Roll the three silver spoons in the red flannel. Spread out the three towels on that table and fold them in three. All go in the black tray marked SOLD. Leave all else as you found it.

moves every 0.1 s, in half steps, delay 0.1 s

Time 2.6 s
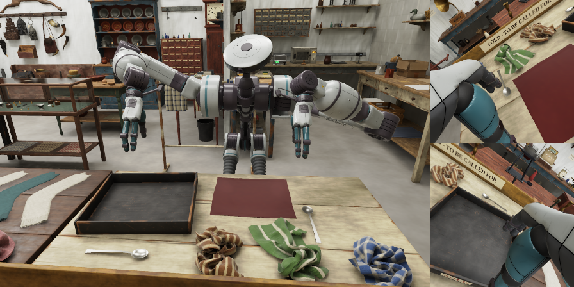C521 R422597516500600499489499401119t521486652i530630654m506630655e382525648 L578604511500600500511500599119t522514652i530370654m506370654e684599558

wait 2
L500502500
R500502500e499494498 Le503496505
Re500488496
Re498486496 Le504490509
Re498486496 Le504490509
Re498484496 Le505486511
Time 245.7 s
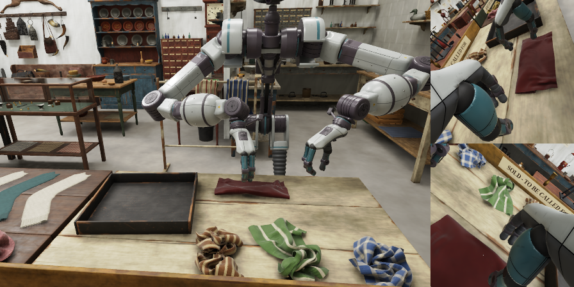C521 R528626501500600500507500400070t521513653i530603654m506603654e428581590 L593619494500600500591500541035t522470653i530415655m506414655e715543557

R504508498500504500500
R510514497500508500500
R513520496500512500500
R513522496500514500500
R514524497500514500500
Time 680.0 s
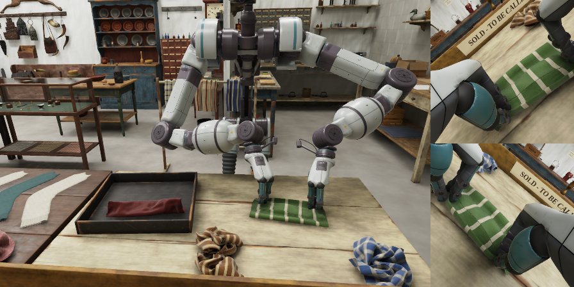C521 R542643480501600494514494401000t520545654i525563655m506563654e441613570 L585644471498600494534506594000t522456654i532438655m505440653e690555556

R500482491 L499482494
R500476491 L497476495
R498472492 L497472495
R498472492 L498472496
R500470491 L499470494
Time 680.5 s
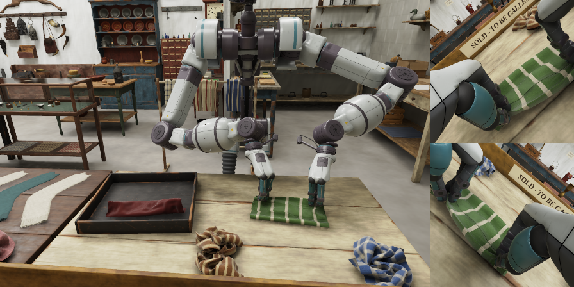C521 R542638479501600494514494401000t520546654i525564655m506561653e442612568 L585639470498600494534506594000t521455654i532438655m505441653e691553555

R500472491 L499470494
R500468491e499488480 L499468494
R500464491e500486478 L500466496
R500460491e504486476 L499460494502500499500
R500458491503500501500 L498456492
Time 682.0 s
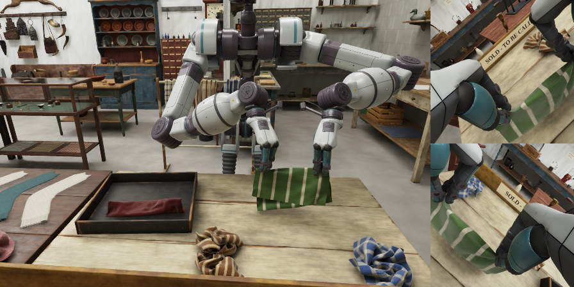C521 R541605471500600499514499401000t520546654i525564655m506561653e447601549 L584606465500600499534501594000t521455654i532438655m505441653e692541551

R499488498 L499488498503500501500
R500494500
hold
hold
hold
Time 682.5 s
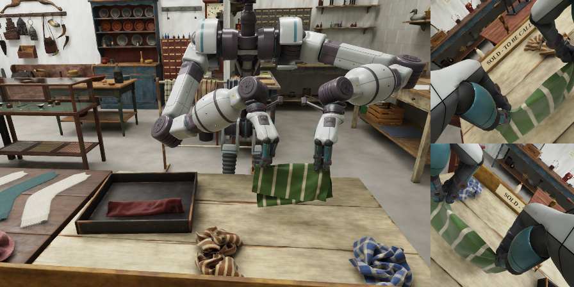C521 R541601470500600500514500401000t520546654i525564655m506561653e447599547 L584602464500600500534500594000t521455654i532438655m505441653e692539550

hold
hold
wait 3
R491494500 L491494500
R479488499 L480488501
R470484499 L472482498
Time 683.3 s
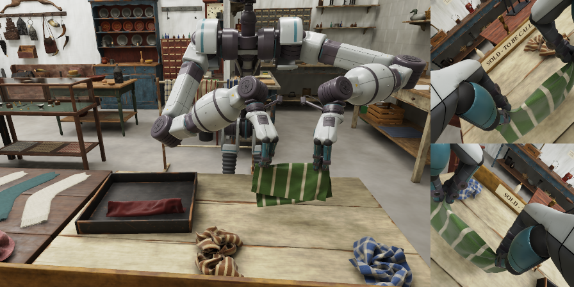C521 R541601471500600500514500401000t520546654i525564655m506561653e447599547 L583602464500600500534500594000t521455654i532438655m505441653e692540549

R466484499 L468482498
R464482500 L464480500
R464480500 L462480500
R461480501 L461482501e478502468
R456484501 L457486503e474502466
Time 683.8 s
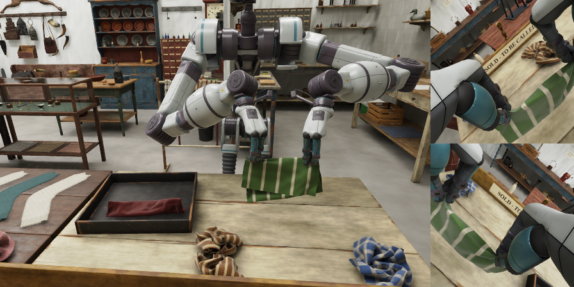C521 R531596470500600500514500401000t520546654i525564655m506561653e441597548 L574596464500600500534500594000t521455654i532438655m505441653e687541543

R453488503 L453488503
R449490505 L447490506
R443492506e451488524 L441490506
R435492507e444486527 L436490506
R428492508e442486532 L430492507
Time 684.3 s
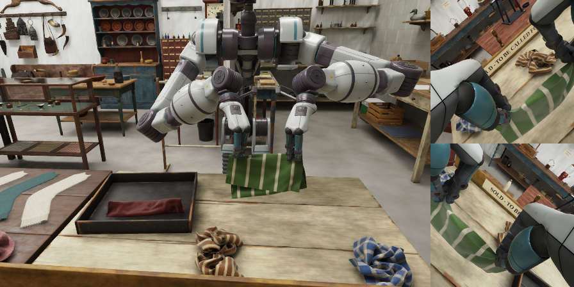C521 R519593472500600500514500401000t520546654i525564655m506561653e430595553 L561593465500600500534500594000t521455654i532438655m505441653e679544533

R427494509 L425494510
R424490508 L424492508
R425494510 L425494510e439512452
R427494509 L427494511e440510454
R431494509 L431492509e440510458
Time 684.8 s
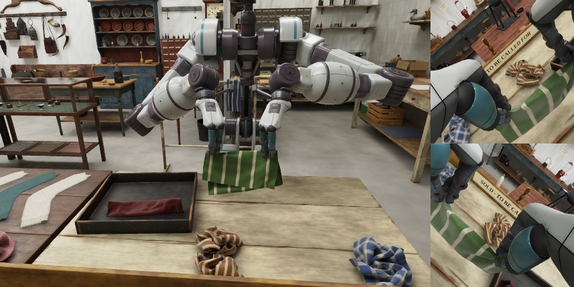C521 R497590475500600500514500401000t520546654i525564655m506561653e415591563 L539591468500600500534500594000t521455654i532438655m505441653e663549521

R437496508 L435496509e442512464
R444494507 L441494506e447508468
R452496506 L452496506
R462498505 L462498505
R479498502 L481498502
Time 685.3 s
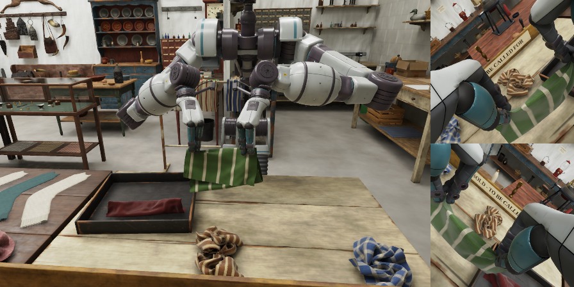C521 R481589477500600500514500401000t520546654i525564655m506561653e403586573 L524590470500600500534500594000t521455654i532438655m505441653e648551511

R494500501 L494500501
L502500499
hold
hold
hold
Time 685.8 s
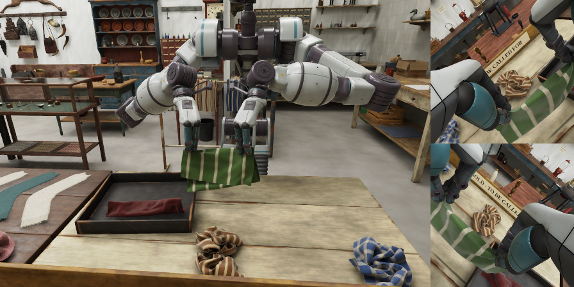C521 R480589477500600500514500401000t520546654i525564655m506561653e401585575 L522590471500600500534500594000t521455654i532438655m505441653e646552510

hold
hold
R513496498499500498500 L513492498
R527494496500498496500 L525484497500502500500
R537492493499498494500 L535476494
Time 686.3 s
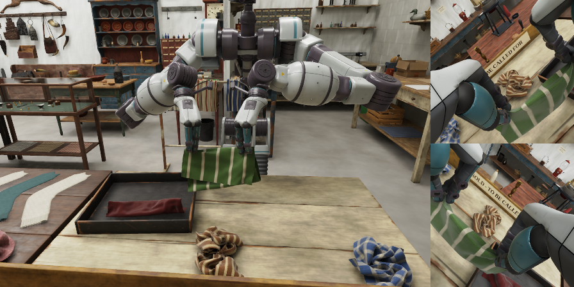C521 R480589477500600500514500401000t520546654i525564655m506561653e402586575 L523589471500600500534500594000t521455654i532438655m505441653e647552510

R541490493499498494500 L539474494500502500500
R544488494499498494500 L543472492500504500500e539474517
R546488493498498492500 L545470492e543472519
R549490492498498492500 L549468492500502500500e544472521
R552490493498498492500 L550466493500504500500
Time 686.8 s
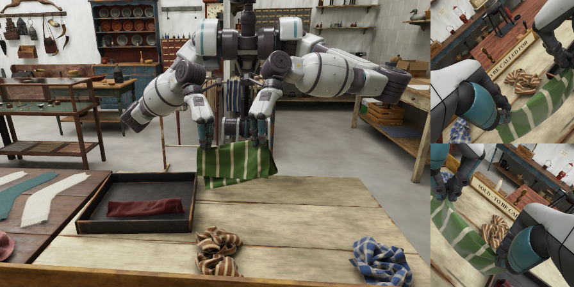C521 R492586475507600499516498401000t520546654i525564655m506561653e408589569 L534582469500600499537501593000t521455654i532438655m505441653e657546515

R555488493498496492500 L552466493502504499500
R554486492498496492500 L552464493502504499500
R554486492499498489500 L549464492
R552488493499498489500 L549466492500504500500
R549490492499498489500 L547466492500504500500
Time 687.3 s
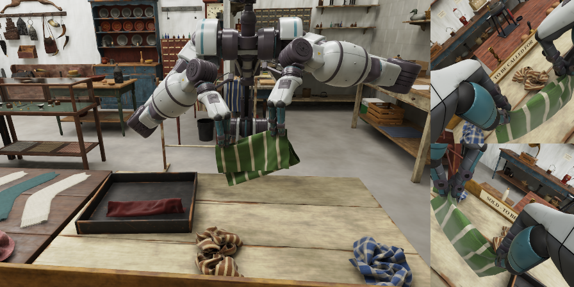C521 R508582472516599498518495402000t520546654i525564655m506561653e418592561 L549572466500600500540500592000t521455654i532438655m505441653e668539521

R549490492497498490500 L543466492500504500500
R546490493497498488500 L537470493500504500500
R539492494498498487500 L533472495502504499500e526476521
R536492496498498487500 L529472495500506500500
R536492496497498486500 L526470494500506500500
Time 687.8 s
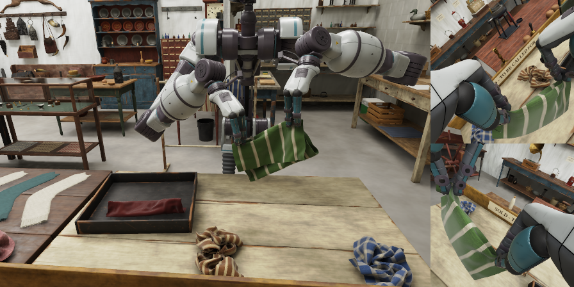C521 R521580470526597497519492402000t520546654i525564655m506561653e427596557 L559563464500600500544500590000t521455654i532438655m505441653e676534528

R534496497499498485500 L524476495503508501500
R533494495498498483500 L524472495500508500500
R532494493496498482500 L522472496500508500500
R531496496496500482500 L521474497500510500500
R530496497498500481500 L520474495500510500500
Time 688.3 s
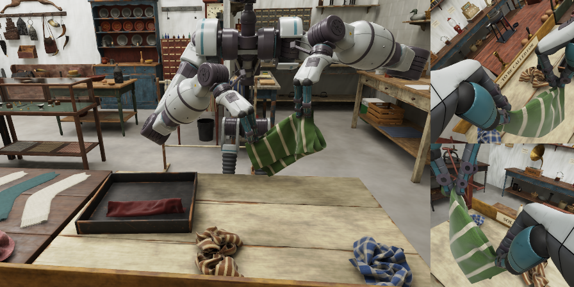C521 R531578469540591495520486403000t520546654i525564655m506561653e433600558 L566556463500600500551500586000t521455654i532438655m505441653e681529532

R527496496498498481500 L518476496500508500500
R525498497497498484500 L516478497500508500500
R523498498497500484500 L516480497500508500500
R519496498497500486500 L514484497501506502500
R514498497499500489500 L511486499500504500500
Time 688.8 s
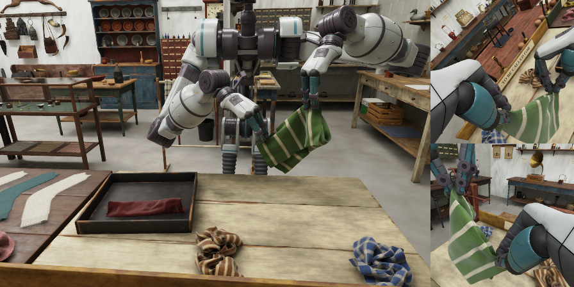C521 R538576468554584494518481403000t520546654i525564655m506561653e438606562 L570550462500600499557501582000t521455654i532438655m505441653e684527535

R509500500 L504492500
R504500500499500498500 L500498500502502499500
L499500498
L499500498500500500500
hold
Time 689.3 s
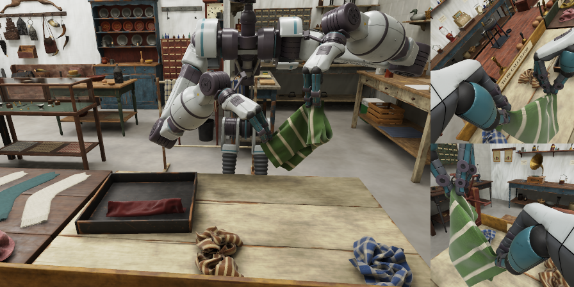C521 R540576468557582493517480404000t520546654i525564655m506561653e440607563 L571549462500600500559500581000t521455654i532438655m505441653e684526535

hold
Ri503481493m500496498
Rt503516494i504490496m500503500
R497502499t502497498i504509500m500514501
Rt501481500i502524501m500521502
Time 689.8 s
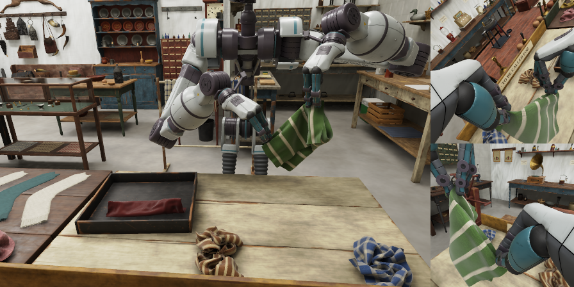C521 R540576468557582493517480404000t520549653i526561654m506561652e440607563 L571549462500600500559500581000t521455654i532438655m505441653e684526535

R500500500t500480501i501525500m500524502
hold
Ri501508499
Ri501503500
hold
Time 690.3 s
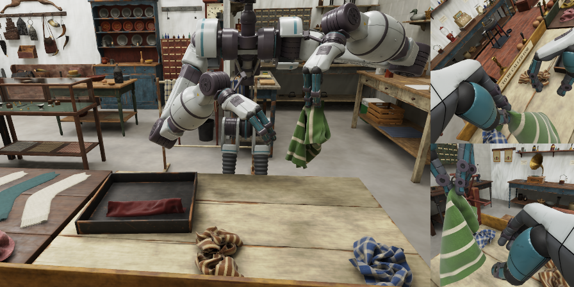C521 R540576467557582493517480404039t521529653i529587654m506588655e440607563 L571549462500600500559500581000t521455654i532438655m505441653e684526535

hold
hold
hold
R498502501
hold
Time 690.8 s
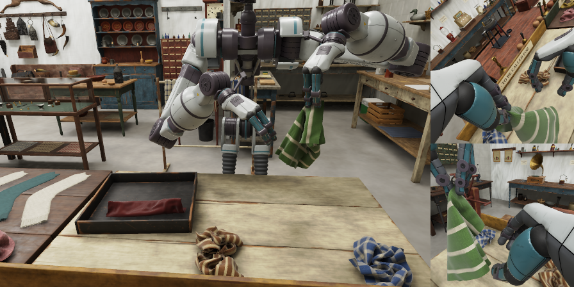C521 R540576467557582493517480404040t521528653i530588655m506589655e440607563 L571549462500600500559500581000t521455654i532438655m505441653e684526535

R496502500
R494504501
R488506503
R480508505501500497500
R474510506500500496500
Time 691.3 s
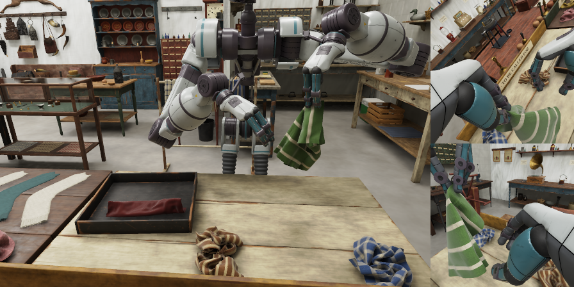C521 R538577468557582493517480404040t521528653i530588655m506589655e438608564 L571549461500600500559500581000t521455654i532438655m505441653e684526535

R468514507500500496500
R464514509500500496500
R462516509499500494500
R462514509499500494500
R464514509500500496500
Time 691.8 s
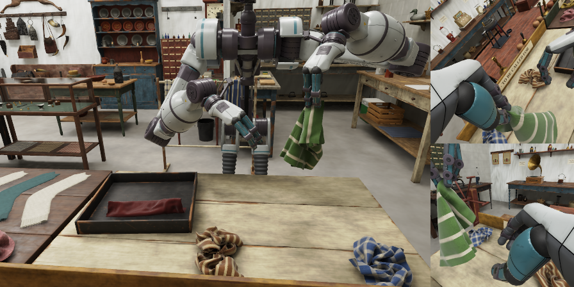C521 R529581470561579493516479404040t521528653i530588655m506589655e432609573 L571549461500600500559500581000t521455654i532438655m505441653e684526535

R468512507500500496500
R474512506
R479510503499500498500
R489504501499500498500
R496502502
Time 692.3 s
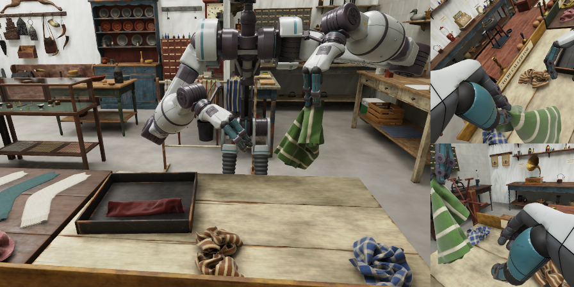C521 R522583472563577493516478404040t521528653i530588655m506589655e426609581 L571549462500600500559500581000t521455654i532438655m505441653e684526535

hold
hold
hold
hold
hold
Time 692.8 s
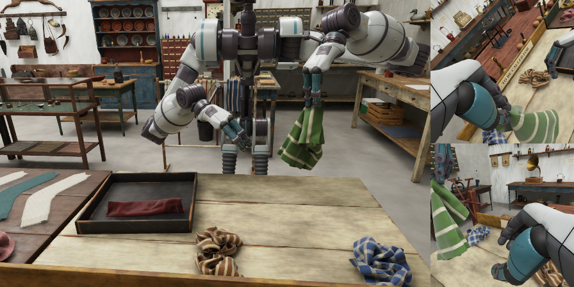C521 R521584472564577493516478404040t521528653i530588655m506589655e426609582 L571549462500600500559500581000t521455654i532438655m505441653e684526535

hold
hold
hold
hold
hold
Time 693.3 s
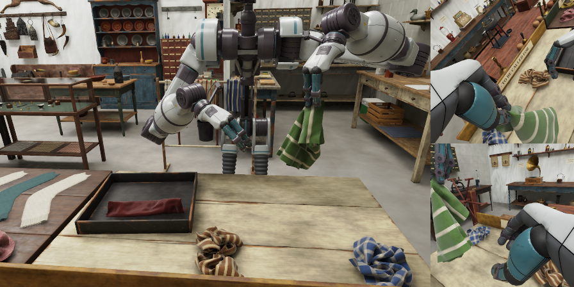C521 R521584472564577493516478404040t521528653i530588655m506589655e426609582 L571549462500600500559500581000t521455654i532438655m505441653e684526535

hold
hold
hold
hold
hold
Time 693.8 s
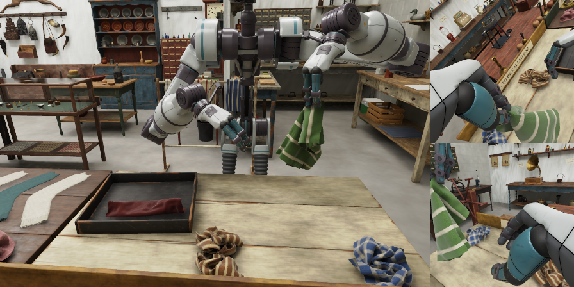C521 R521584472564577493516478404040t521528653i530588655m506589655e426609582 L571549462500600500559500581000t521455654i532438655m505441653e684526535

hold
hold
hold
hold
hold
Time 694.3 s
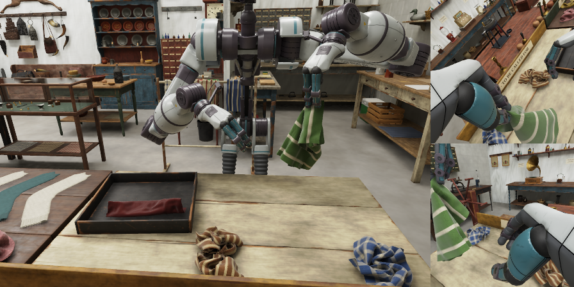C521 R521584472564577493516478404040t521528653i530588655m506589655e426609582 L571549462500600500559500581000t521455654i532438655m505441653e684526535

hold
hold
hold
hold
hold
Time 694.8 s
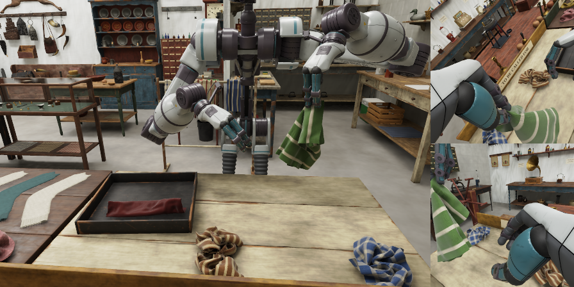C521 R521584472564577493516478404040t521528653i530588655m506589655e426609582 L571549462500600500559500581000t521455654i532438655m505441653e684526535

hold
hold
hold
hold
hold
hold
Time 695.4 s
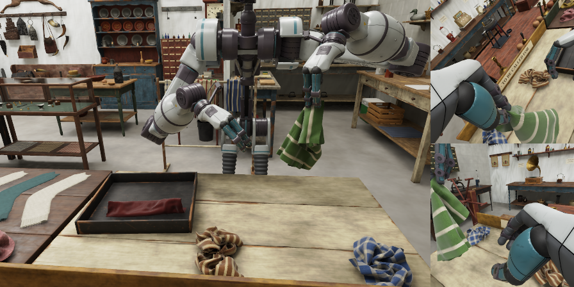C521 R521584472564577493516478404040t521528653i530588655m506589655e426609582 L571549462500600500559500581000t521455654i532438655m505441653e684526535

hold
hold
hold
hold
hold
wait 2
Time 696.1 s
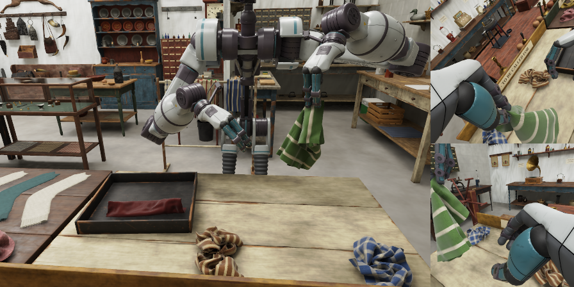C521 R521584472564577493516478404040t521528653i530588655m506589655e426609582 L571549462500600500559500581000t521455654i532438655m505441653e684526535

hold
hold
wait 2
R500502500502500499500 L500500500500508500500
R497502499503500496500 L501502502500518500500
R497502499503500496500 L501502502500522500500
